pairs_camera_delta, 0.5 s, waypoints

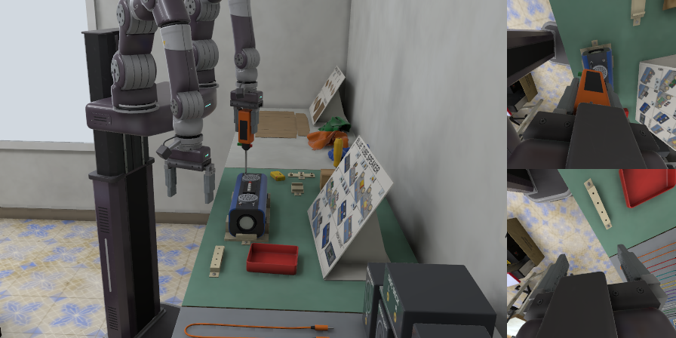R -156 62 1290, -1 94 33, 92 14 -36, 94. L -23 -131 1693, -1 94 33, 92 14 -37, 47. Base. Camera 697, 1 -94 -33

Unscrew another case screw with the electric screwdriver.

R: position x=+0 y=+0 z=+0 rotation rx=+0.0 ry=+0.0 rz=+0.1 | L: position x=+0 y=+4 z=+2 rotation rx=+0.0 ry=+0.1 rz=-0.3 grip=-10 | base forward=+0 left=+0 turn_left=+0.0
